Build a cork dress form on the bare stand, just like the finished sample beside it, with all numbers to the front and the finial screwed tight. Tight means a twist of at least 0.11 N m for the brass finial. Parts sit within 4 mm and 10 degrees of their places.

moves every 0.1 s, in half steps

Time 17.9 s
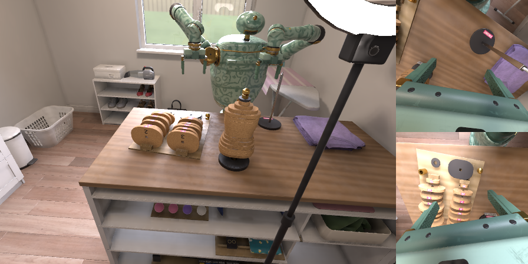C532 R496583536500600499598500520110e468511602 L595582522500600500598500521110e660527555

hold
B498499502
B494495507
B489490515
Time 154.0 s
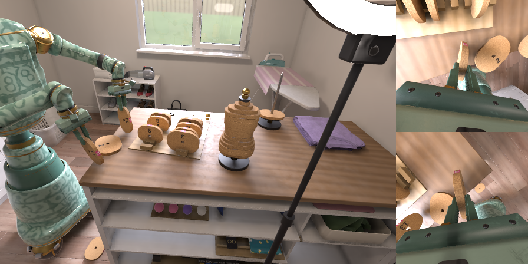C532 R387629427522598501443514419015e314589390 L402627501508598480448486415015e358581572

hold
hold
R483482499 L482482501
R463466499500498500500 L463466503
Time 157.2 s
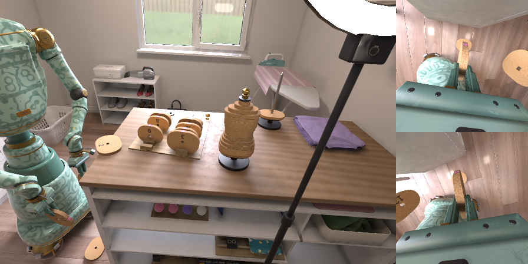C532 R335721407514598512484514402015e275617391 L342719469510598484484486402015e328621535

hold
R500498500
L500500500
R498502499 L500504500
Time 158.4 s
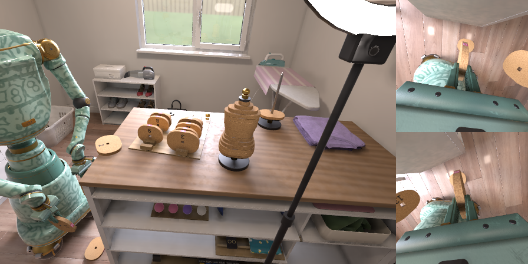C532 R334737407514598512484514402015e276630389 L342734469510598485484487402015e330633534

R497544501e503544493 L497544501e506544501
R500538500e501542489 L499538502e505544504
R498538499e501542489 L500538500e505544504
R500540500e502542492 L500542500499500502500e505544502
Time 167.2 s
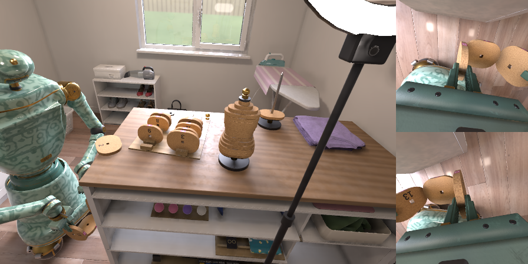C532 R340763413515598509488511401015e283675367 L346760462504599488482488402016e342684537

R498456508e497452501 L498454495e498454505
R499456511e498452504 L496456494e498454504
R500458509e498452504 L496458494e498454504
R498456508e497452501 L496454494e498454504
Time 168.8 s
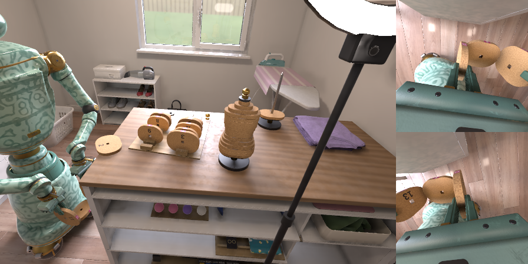C532 R340727414515598509488511401015e282636372 L346725462504599488482488402016e339645536

R498458508e498454505 L496456494e497452503
R498456510506500501500e498452505 L494454495495500502500e498452504
R498456510e498452505 L495456496e499452502
R498462508e499454506 L496460494e497454501
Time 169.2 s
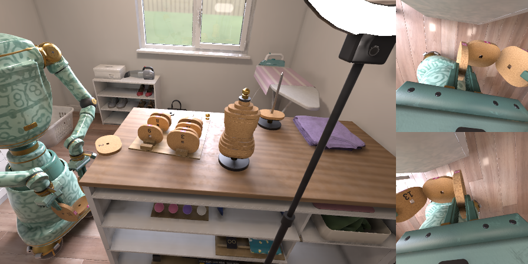C532 R339719414514599509488511401015e282626374 L345716462504599488483489402016e339635535

R498468508e499456511 L496466494e496454498
R498476508e500466509 L496476494e496464498
R498484508e499480502 L496484494e499480502
R498494508506498501500
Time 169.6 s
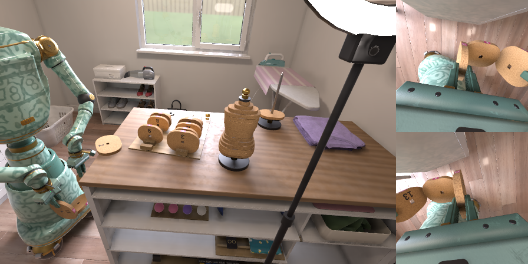C532 R339715414514599509488511401015e282619376 L345712462504599488483489402016e338628534

hold
hold
R498494508
R498496508507500499500
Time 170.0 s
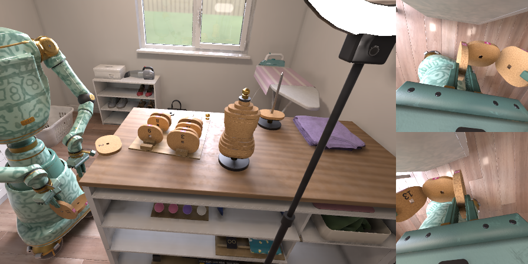C532 R339715414513599509488511401015e282619376 L345712462504599488483489402016e338628534

hold
hold
hold
R491480491505504498500 L493480477493502501500
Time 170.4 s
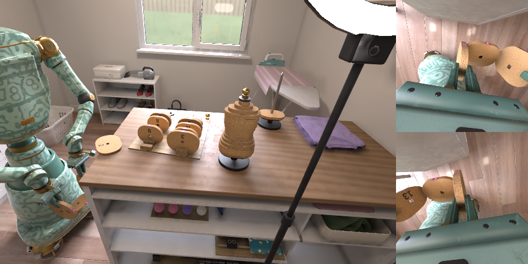C532 R339715414514599510488511401015e282619376 L345712462504599488483489402016e338628534

R481460474506510496500 L489460457494504499500
R473442457507514494500 L487442441492506498500
R469430448505516494500 L487428432492508498500
R469420453504516495500 L490418436492512498500
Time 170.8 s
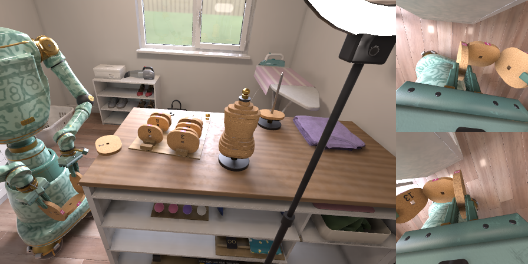C532 R333702403518598507478511403015e273613365 L343700450505599487478489403016e339627529

R473414459506518496500 L496412441493514497500
R479408468508518497500 L501408450494514499500
R483404479505518498500 L508402459493516501500
R489400491505518498500 L512398468493518501500
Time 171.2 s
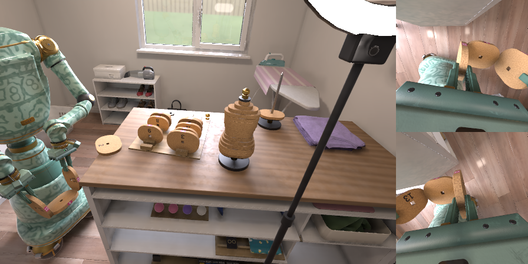C532 R330686396520598504466511407015e265603354 L344683442506599486468489406016e344624522

R493400501507516499500 L516398479495518502500
R498398508507516499500 L522396486494518504500
R502398514507516499500 L525396494494518504500
R504400520507516499500 L526398496496518505500e545464494
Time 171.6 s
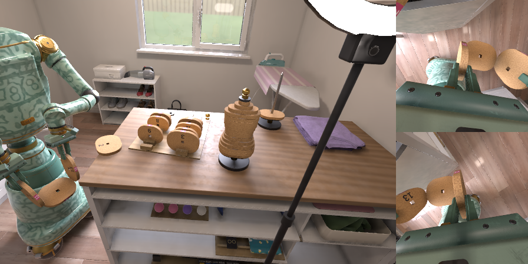C532 R329662396520598502453512412015e264595349 L350660440504599485455489411016e353618519

R504400520507516499500 L524398496496518505500e544458490
R504398520507518499500 L524396496496518505500e549450489
R504398520507518499500 L524396496496518505500e551442490
R504400520505516498500 L524398496496518505500e549438489
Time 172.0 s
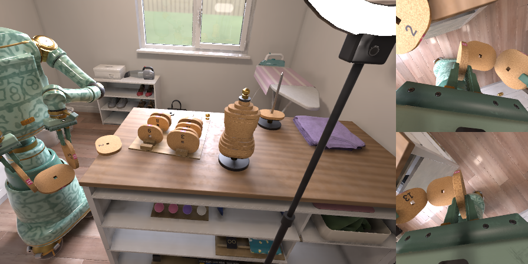C532 R330641399520598500442512419015e269588346 L356639439501599486445489417016e363607516

R504398520505516498500 L524396496496518505500e546434490
R506398520505516498500 L524398496496520505500e542432491
R508400521504518500500 L526398496498520505500e537430491
R515408525504520500500 L537406495497522507500
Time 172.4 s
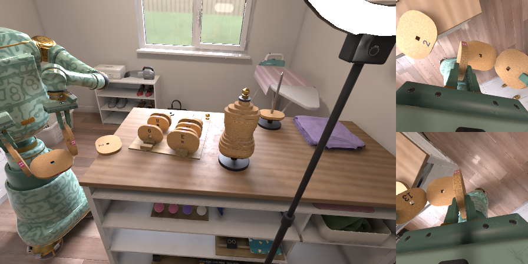C532 R331621403519598498432512428015e278577345 L363618439498599487434489426015e373591513

R528420526505522498500 L552420493496524505500
R544440529503526497500 L570440492496526505500
R554462531503528497500 L579462490497528503500
R561482530503528497500 L585482488497528503500
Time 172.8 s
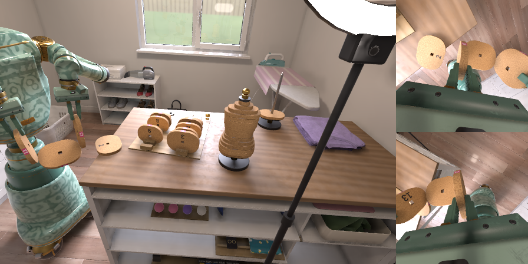C532 R341610408518598495419512442015e293567348 L379607438494599488421488440015e377581511

R564496529504526495500 L582496489497526503500
R563502526502524495500 L579504490497526503500e493498477
R564504527502524495500 L579506490495526502500
R564504527502522495500 L580504488495524502500
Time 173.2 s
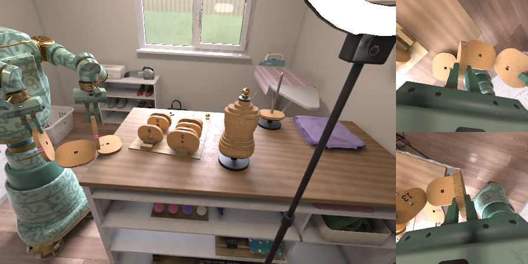C532 R354611414516598492410512458015e305565356 L397608436492599489411488456015e375580505

R564506529502522495500 L578506487497524503500
R562506528502522495500e543510541 L571506489497524501500
R557504524502520495500e535510538 L561506491497520501500
R535500516502512495500e519508522 L536504494497512503500
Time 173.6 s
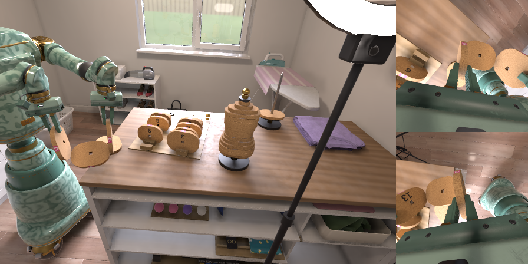C532 R366613419515598490404512473015e315565365 L412610434490599490406487469016e372574494

L511500496497506503500
R501498503
hold
L496500500
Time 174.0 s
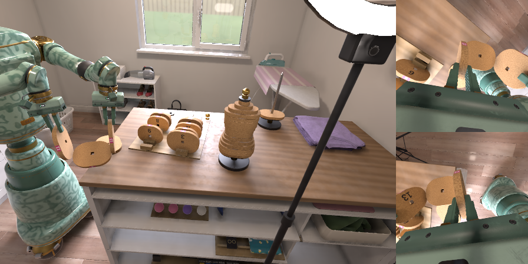C532 R367613420515598490404512474015e316566367 L412610434491599490405488471016e372573493

hold
hold
hold
R500516500 L494518499
R500534500 L496536500
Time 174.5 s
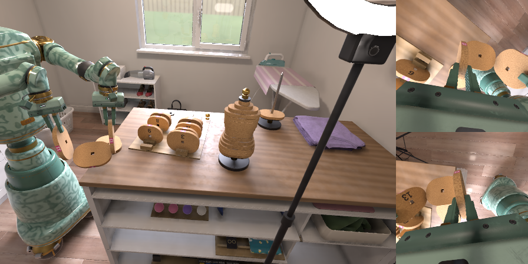C532 R367614420515598490404512473015e316567367 L412611434491599490405488471016e372574493

R499540502 L496542500
R498538504 L495538502
R499532506 L494534504
R498526508 L493528506498500504500
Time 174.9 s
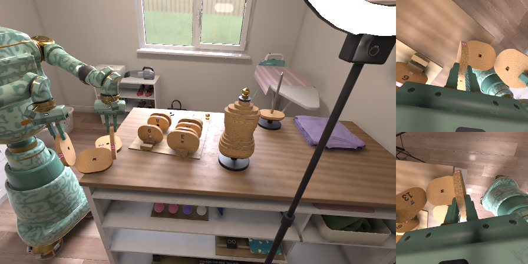C532 R367623420515598490404512473015e315573367 L412620434490599490405488471016e371578494

R499524506 L494524504
R498522504 L495522502
R498520504 L493522501
R497516501 L495520502
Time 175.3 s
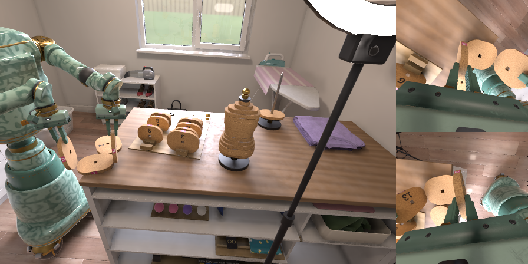C532 R366628421516598490404512473015e315576368 L412625435491599490405488471016e370581495

R489510499 L505510502
R480504495 L515502505
R473500492 L522498506
R473494492 L523496508
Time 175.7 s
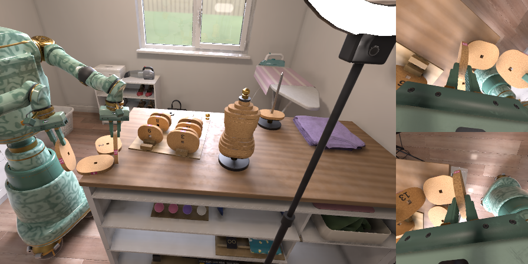C532 R363629420517598491405514473015e312578366 L415626436488599489405486471015e371579494

R482480496 L517480506
R491466500 L509466504
R496460500 L502458501
R496462498 L499462502
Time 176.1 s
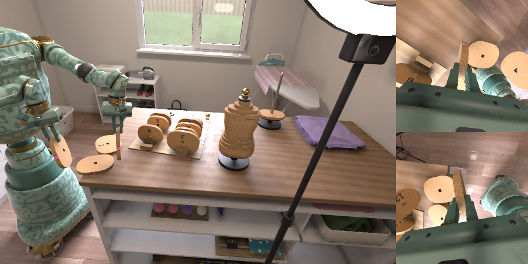C532 R361623419517598491405514473015e312573364 L417621437489599489405486471015e371574493

R498476499 L497474501
hold
hold
L500500500
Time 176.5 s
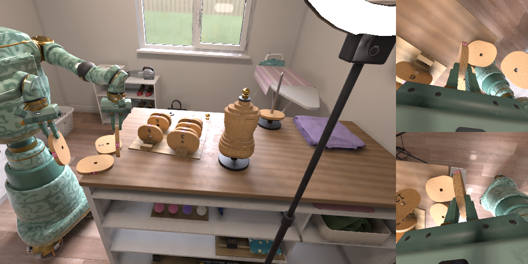C532 R361621419517598491405514473015e312571363 L417618437489599489405486471015e372573493

hold
hold
hold
hold
R502498501498494495500 L491498505496490494500
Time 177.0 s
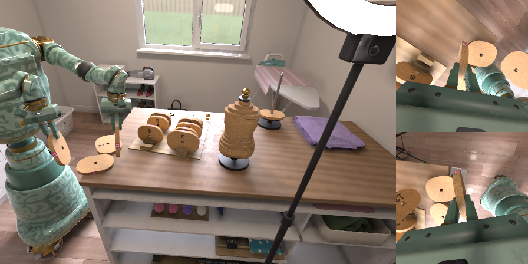C532 R361621419517598491405514473015e312571363 L417618437489599489405486471015e372573493

R505498502498486490500e494520499 L483498512491480487500
R508498506497482488500 L477502520487474485500
R511500505497480488500 L473502521485472484500
R512502503496478485500 L471502520486470483500
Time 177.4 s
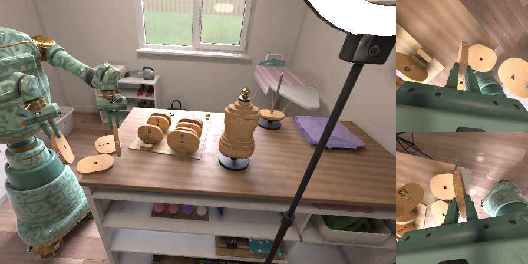C532 R363620420526596491410521461015e311575363 L413618440503598480411494456015e373588507

R514502504495478482500 L470502522484470482500
R515500507495478482500 L471500524484472482500
R516500507494478484500 L472500527484472482500
R516502507492478483500 L474502528484470482500
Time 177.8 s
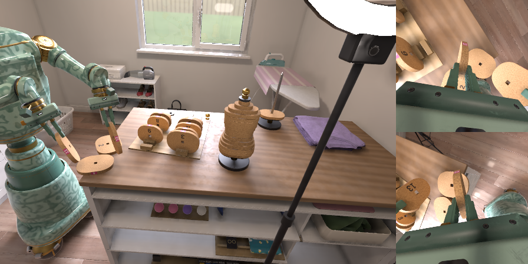C532 R366621421539592493421529446015e309580363 L407618445522593472422500438015e370599520

R518502508492478483500 L473504530484470482500
R518502508492480483500 L473504534485472480500
R522502510491482481500 L472504538485472480500
R524502511489482480500 L472504542485472480500
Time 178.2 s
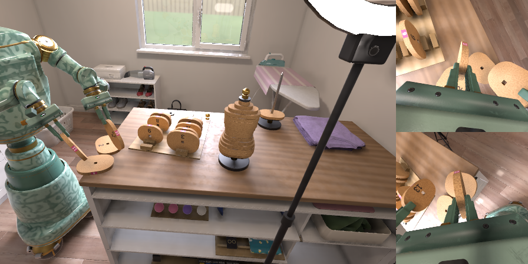C532 R371622423551586494434535433015e307584363 L401619451542585468437502422015e364607531

R523502513489482482500 L472504547486472478500
R525502513489482482500 L473508554486474478500
R526504514488482479500 L472510562485476475500
R528504515488484479500 L470512574486478474500
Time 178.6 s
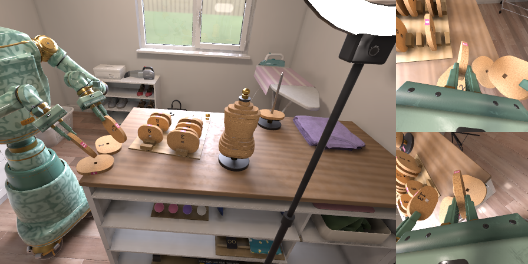C532 R376623425563577495449537422015e307588365 L395621463562572469454502411015e356614544

R528502515487486481500 L472514586487478472500
R527504517485486480500 L476518597487480470500
R528504520483488479500 L481520604488482468500
R527504523483490479500 L488520607488486468500
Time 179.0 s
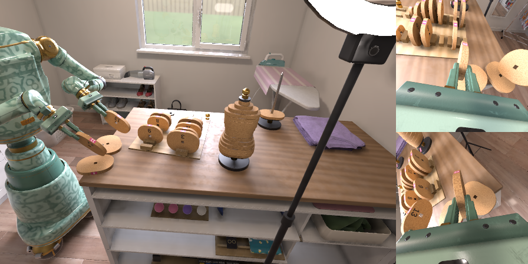C532 R383624429574566494463534414015e308590368 L390624483580554474468502405015e344612567

R523506526485490480500 L497522608488488468500
R521506527483490479500 L506522608490488469500
R520506529483490479500 L512522609492490470500
R520506533482492481500 L519524608492492470500
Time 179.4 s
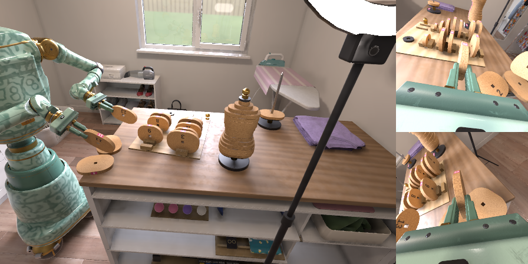C532 R388625435584554492474528408015e311593373 L390629506592533477476500403015e335596589

R516508538482494481500 L528524603493494473500
R512508541481494480500 L542524596495494473500
R511508543481494480500 L555520582494494475500
R510508544481496480500 L572516555495494482500
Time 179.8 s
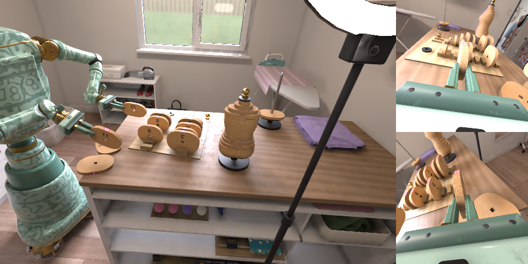C532 R391627444591540490482517403015e314597382 L398634527597513479479500402015e333585596

R507508547481498480500 L587510527498496490500
R504508548481498480500 L591504502500498496500
R503508547482498483500 L585502488
R502506545483500484500 L576502484
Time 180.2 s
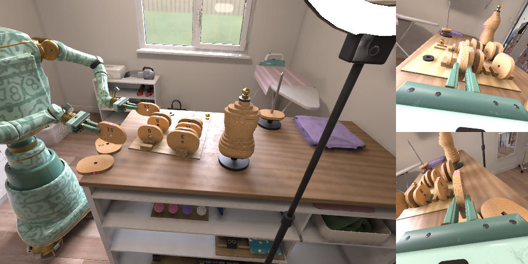C532 R392629454596525487485506401015e317601394 L417636529598508481481500402015e336590592

R500504539486500487500 L569504483
R498502523493500492500 L565504483
L561504482
L558504483
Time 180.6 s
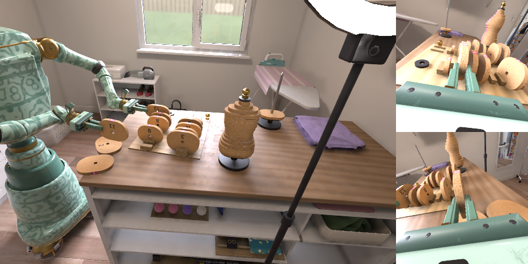C532 R392629459597517485485500401015e318604400 L431638527598508481481500402015e341595586

L553504485e526516472
Re504494500 L531502490e519506482
hold
R499498502 L499496497
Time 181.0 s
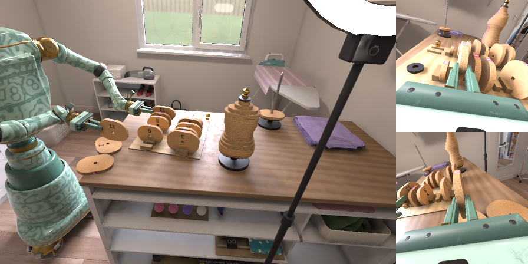C532 R392629459597517485485500401015e318603400 L439639525598508481481500402015e344597582

hold
hold
hold
R499500497
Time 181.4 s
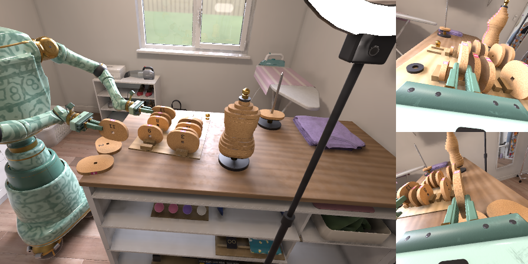C532 R392630459597518485485500401015e318603400 L439639525598508481481500402015e344597582

hold
R499500497
hold
hold
hold
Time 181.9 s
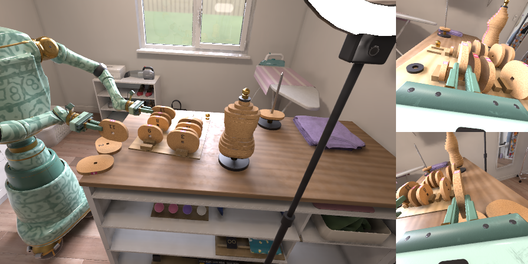C532 R392630459597518485485500401015e318603400 L439639525598508481481500402015e344597582

L496506505
L491512509501500498500
L492518507
L497520503
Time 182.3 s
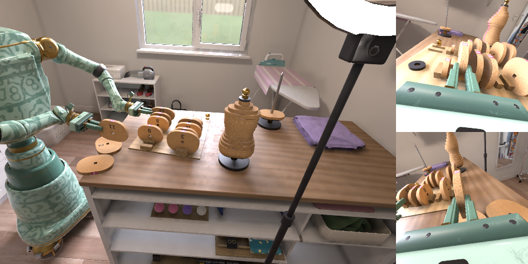C532 R392630459597518485485500401015e318603400 L438642526598508481481500402015e344598582

L498522499
L498522499
L498520499
L499520502
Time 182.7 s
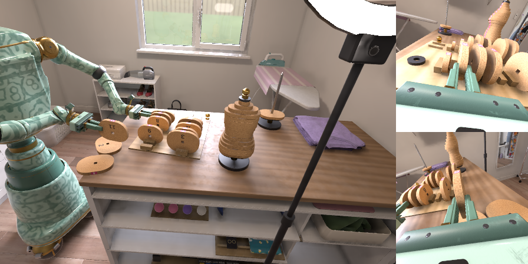C532 R392630459597518485485500401015e318603400 L438646526598508481481501402015e343601580

hold
hold
L498500499
hold
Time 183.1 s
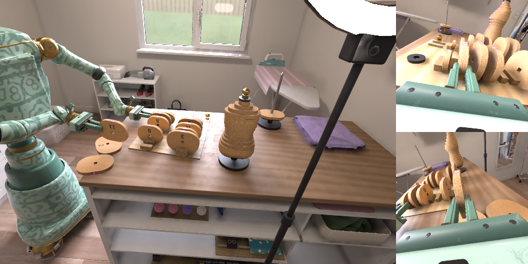C532 R392630459597518485485500401015e318603400 L438648526598507481481501402015e343602580

L498500499500500500511
hold
R500498500
L500498500
L497496501
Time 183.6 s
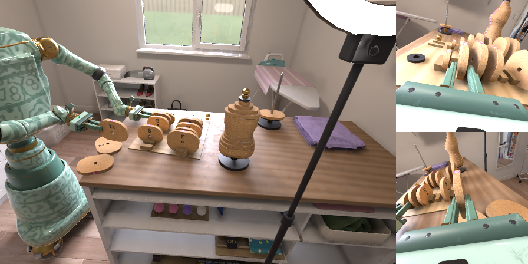C532 R392630459597518485485500401015e318603400 L438648526598508481481501402026e343602579

L483496503
L468494507
L458488509
L456476510
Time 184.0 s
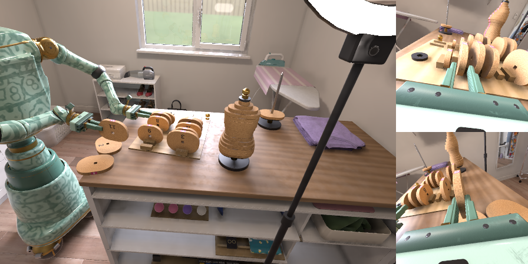C532 R392630459597517485485500401015e318603400 L432646527598508481481501402026e341600583

L455454506502500501500
L460430501501500503500
L465416484502502510500
L469416466503504517503
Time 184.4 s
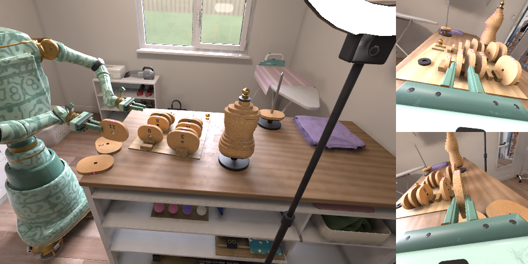C532 R392630459597517485485500401015e318603400 L423634527597512481480501402026e339590591

L478426448505508522500
L486440439505508527500
L491452443506508525500
L491466456504506520500
